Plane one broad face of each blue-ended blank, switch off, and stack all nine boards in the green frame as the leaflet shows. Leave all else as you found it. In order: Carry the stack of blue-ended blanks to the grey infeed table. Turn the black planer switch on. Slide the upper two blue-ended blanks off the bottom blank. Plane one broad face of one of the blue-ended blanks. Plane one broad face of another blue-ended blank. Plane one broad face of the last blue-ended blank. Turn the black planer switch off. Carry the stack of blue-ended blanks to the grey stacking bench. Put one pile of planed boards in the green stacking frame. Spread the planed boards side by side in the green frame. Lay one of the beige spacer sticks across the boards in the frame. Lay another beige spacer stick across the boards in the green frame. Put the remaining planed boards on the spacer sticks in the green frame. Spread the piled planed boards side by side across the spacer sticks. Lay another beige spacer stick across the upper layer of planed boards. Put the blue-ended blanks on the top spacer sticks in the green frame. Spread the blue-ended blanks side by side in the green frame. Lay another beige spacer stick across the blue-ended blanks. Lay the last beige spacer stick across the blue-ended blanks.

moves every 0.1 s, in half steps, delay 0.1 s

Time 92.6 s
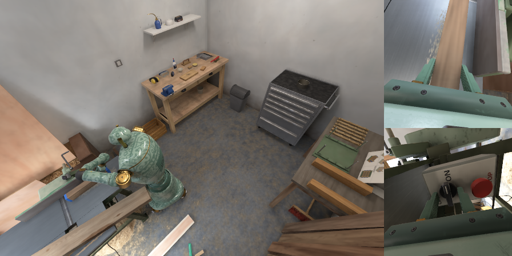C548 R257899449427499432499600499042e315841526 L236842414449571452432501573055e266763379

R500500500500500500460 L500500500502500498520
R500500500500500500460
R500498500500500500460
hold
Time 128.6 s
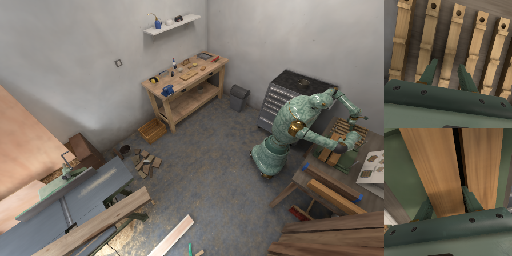C548 R821840454501600500432501573059e759770418 L898850521524593473427500432046e856779601

R498470502 L498510500
R500480502
R500492500 L500500500
hold
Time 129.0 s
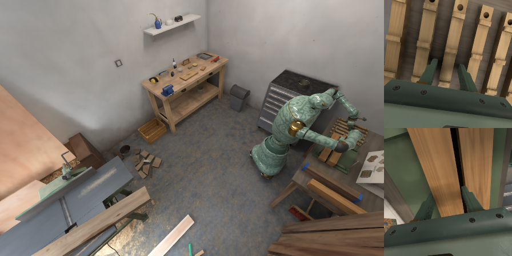C548 R821836454501600500432501573059e759767418 L897852521525593473427500432046e856780600

L500498500500500500460
L498498500500500500460
L498498500500500500463
hold
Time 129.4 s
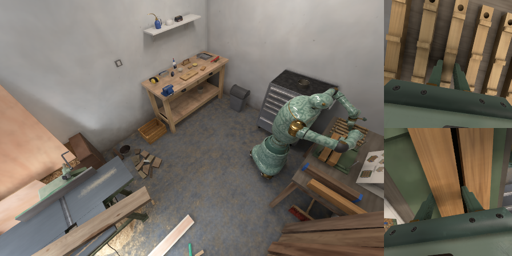C548 R821836454501600500432501573059e759767418 L897852520525593473427500432023e856780600

R498498500500500500460
R498498500500500500460
R500498500500500500460
R500498500500500500490
R500498500500500500490
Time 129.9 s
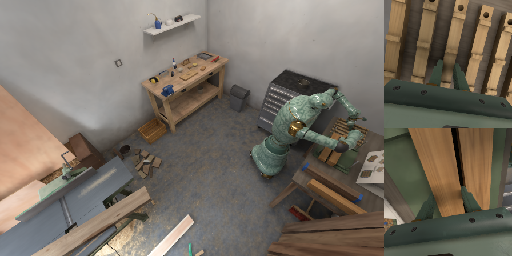C548 R821836454501600500432501573054e759767418 L897852520525593473427500432023e856780600

R505490494500500500490
R517484483
R539486459
R555494441
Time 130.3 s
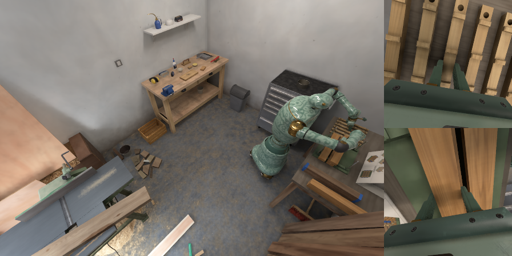C548 R824834452500600500431500573055e759767418 L897852520525593473427500432023e856780600

R550508446
R535518463
R517528483
R506530495
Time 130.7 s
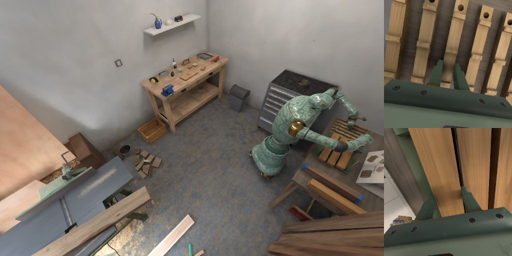C548 R833838442500600500432500573055e763773422 L897852520525593473427500432023e856780600

R500524500
R498512500
R498504500
hold
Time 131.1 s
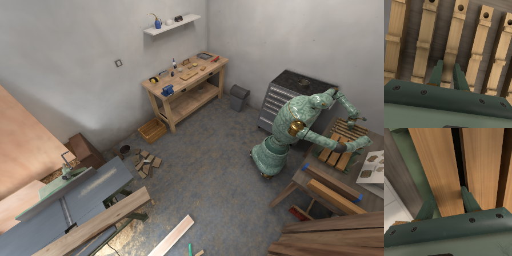C548 R833842441501600500432500573055e764775422 L897852520525593473427500432023e856780600

hold
R498498502500500500510 L498480500
R500498502500500500504 L494458497
L481432486
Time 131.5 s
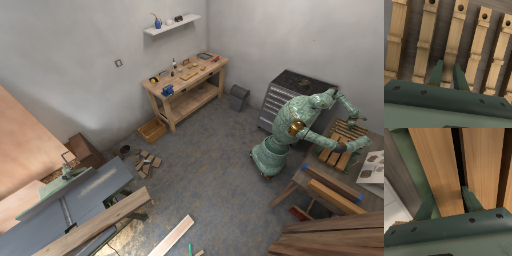C548 R833842441501600500432501573059e764775422 L897848520525593473427500432023e856779601

R498496500 L463418471
R498478500 L448414458
R496454498500498500500 L440416453
R485426489500494500500 L438418451e520482472
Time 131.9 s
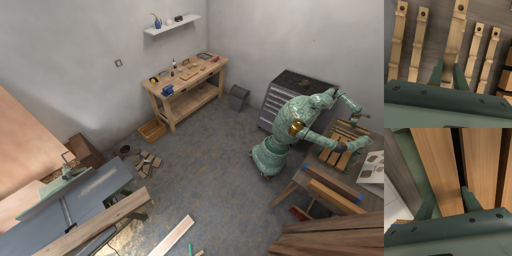C548 R833837441501600500431501573059e763773422 L888831512525593473427500432023e858777599

R472408480500488500500 L437420449e523476464
R461398469500482500500 L437420447e526470452
R453398464500480500516 L437422449500500500500
R446402458500478500500 L435426447
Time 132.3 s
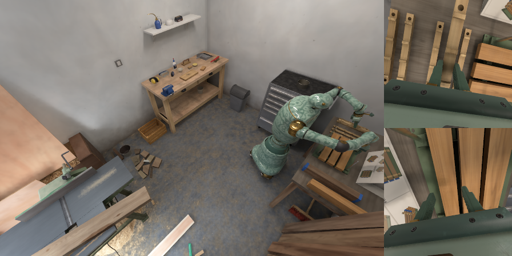C548 R826818436501600500424501565073e755761416 L875815502525593473427500432023e862772590

R442410457500476502500 L431434444
R433430450500470502500 L426448436
R427452442500464502500 L422464432
R418476437500462502500 L418482429e512456403
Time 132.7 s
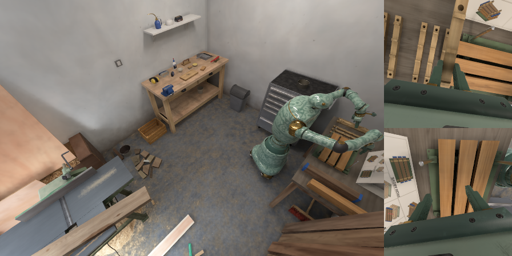C548 R815804427501600500414501550075e746755410 L862804491525593474427500432023e866766578

R414494433500460502500 L417496427e505458399
R410506430500460502500 L417502425e497460394
R409512428500460500500 L417502425
R412516431500462500500 L417502425
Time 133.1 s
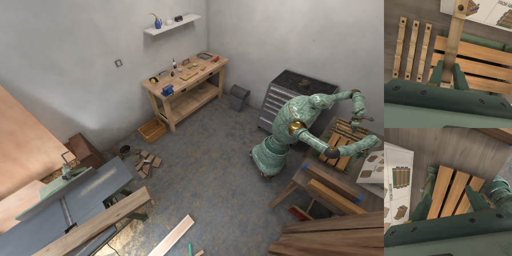C548 R797803413501600500403501524075e729758401 L845804475525593474427501431023e867757557

R416520437500462502500 L417502425
R418528439500460502500 L417502425
R418534437500460502500 L417502425
R414536433500460500500 L417502425
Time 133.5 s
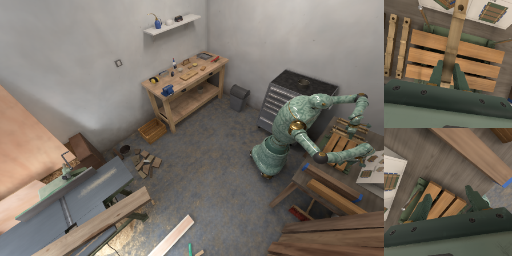C548 R780808399501600500400501496075e711766396 L828805460526593474427501431023e862750534

R412536433500460500500 L417500427
R412538433500458500500 L417500425
R412538433498458500500 L417502425
R412538431498460500500 L419502427
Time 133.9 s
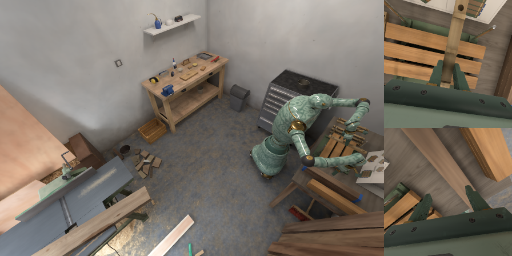C548 R763815385501600500406501467075e694775395 L811805444526593474427501431023e850747513

R412538431498460500500 L424502428
R414538433500460502500 L439500443
R418536435500460502500 L456500460
R435528447500468500500 L480498480
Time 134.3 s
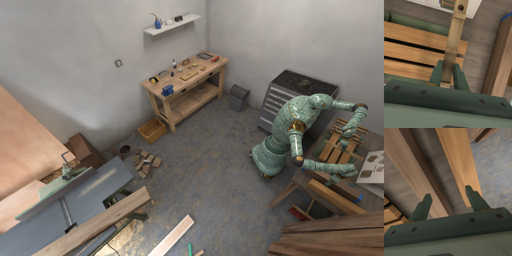C548 R743825369501600501421501439075e678782400 L796806430526593474427501431023e833748497

R453518464498478500500
R474508482498488500500
hold
hold
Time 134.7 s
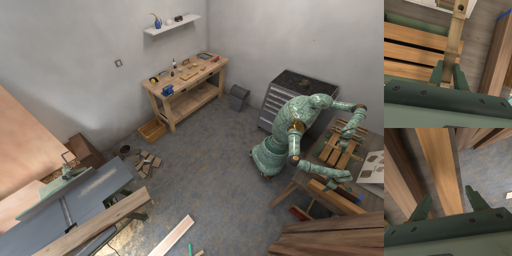C548 R736827364501600500428501431075e674783401 L795806429526593473427501432023e832748496

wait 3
R502498502
hold
R502500502
L500498502
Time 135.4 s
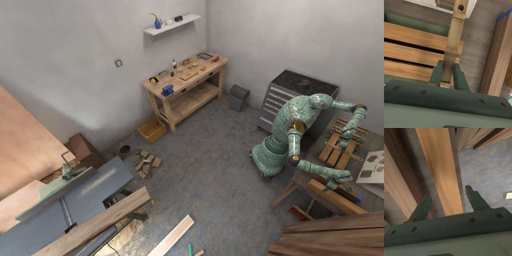C548 R737827364501600500428500431075e674783401 L795806429526593473427501432023e832748496

hold
L500500502
L500510500
L502520498
L502526498
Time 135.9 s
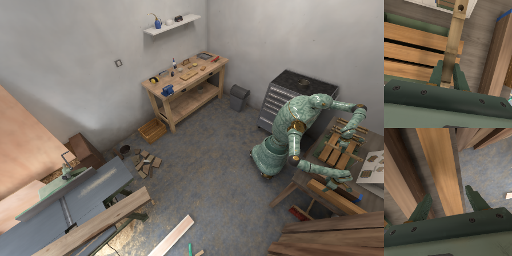C548 R737828364501600500428500431075e674783401 L795807429526593473427501432023e833750496

L502530500
L500540502
L498554502
L498566502
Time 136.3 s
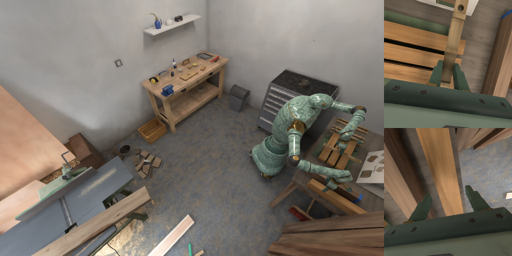C548 R737828364501600500428500431075e674783401 L796815429526593473427501432023e834755494

L500574502
L500574502
L500570500
L498556500
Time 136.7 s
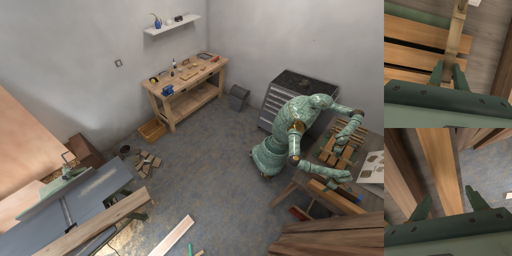C548 R737828364501600500428500431075e674783401 L796828429526593473427501432023e834762493

L498538502
L498522502
L500514502
hold
